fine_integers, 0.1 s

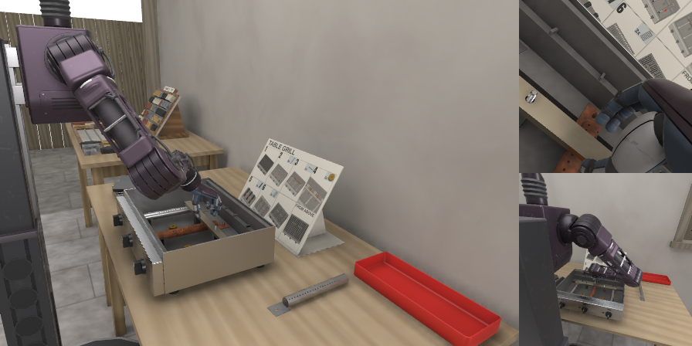R 386 -115 72, -1 0 -100, 100 1 -1, 36, tips 12 15 104, 20 64 106, 6 64 105, -8 34 55, -18 33 50. Base. Camera -4 -1070 537, 49 81 -31, 86 -51 3
38577,-11544,7239,-22068,-22267,89,3639,1235,1504,10437,2026,6370,10574,569,6434,10492,-824,3375,5513,-1799,3251,5035,0,0,0

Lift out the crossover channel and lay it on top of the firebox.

38499,-11516,5246,-22231,-22161,40,3642,1243,1510,10445,2034,6424,10577,565,6388,10493,-829,3372,5504,-1779,3245,5038,-15,18,-2
